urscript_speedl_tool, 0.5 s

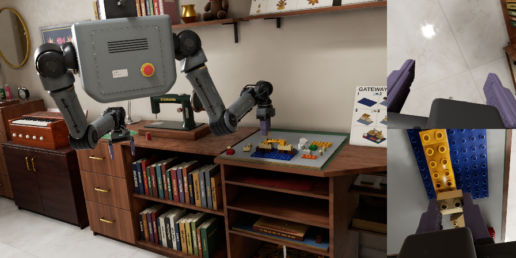R 299 490 1744, 0 100 0, -54 0 -84, 30. L -408 558 1809, 0 100 0, 93 0 36, 94. Base. Camera 1367, -2 25 97, 100 9 0

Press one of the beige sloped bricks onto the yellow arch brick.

speedl(in_tool([-0.042, -0.015, 0.056, 0.00, 0.01, 0.01]), a=5) # right
rq_move(255) # right
speedl(in_tool([0.000, 0.000, 0.000, 0.00, 0.00, 0.00]), a=5) # left
rq_move(0) # left
set_base([0.000, 0.000, 0.000])
